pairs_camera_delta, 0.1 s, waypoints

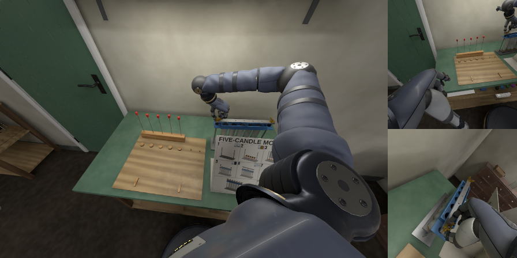R 130 -62 682, 0 68 73, 100 -5 4, 11, tips 15 28 124, 15 65 125, 6 44 74, -9 40 66, -21 39 59. L -480 237 272, 49 56 66, 9 73 -68, 72, tips 15 12 123, 16 -105 124, 6 -43 74, -10 -40 66, -22 -39 60. Base. Head -35 47. Camera 693, 0 -68 -73

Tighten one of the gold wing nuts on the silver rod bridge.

R: position x=+1 y=-18 z=-18 rotation rx=+0.0 ry=-2.9 rz=-3.1 grip=+1 thumb thumb_x=+0 thumb_y=-1 thumb_z=+0 index index_x=+0 index_y=+1 index_z=+0 middle middle_x=+0 middle_y=+0 middle_z=+0 ring ring_x=+0 ring_y=+0 ring_z=+0 little little_x=+0 little_y=+0 little_z=+0 | L: position x=+0 y=+0 z=+0 rotation rx=-0.1 ry=-0.5 rz=-0.1 grip=-1 thumb thumb_x=+0 thumb_y=+0 thumb_z=+0 index index_x=+0 index_y=+0 index_z=+0 middle middle_x=+0 middle_y=+0 middle_z=+0 ring ring_x=+0 ring_y=+0 ring_z=+0 little little_x=+0 little_y=+0 little_z=+0 | base forward=+0 left=+0 turn_left=+0.0 | head pan=+0.6 tilt=+0.0
